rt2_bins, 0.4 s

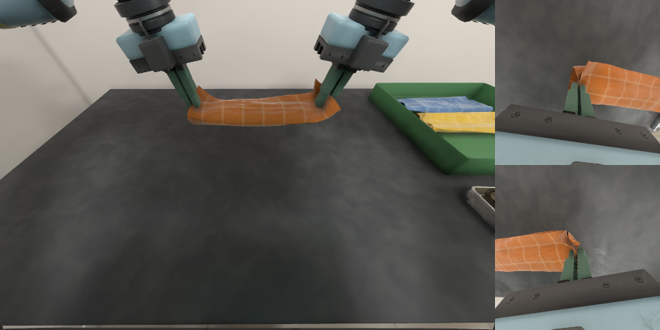R 566 -152 149, 7 18 -98, 2 -98 -18, 3. L 566 111 148, 8 -19 -98, -1 -98 18, 2. Base. Head 0 49. Camera 250 0 311, 66 0 -75, 0 -100 0

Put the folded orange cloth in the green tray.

0 128 128 128 128 128 128 254 128 128 128 128 128 128 255 128 118 128 128 128
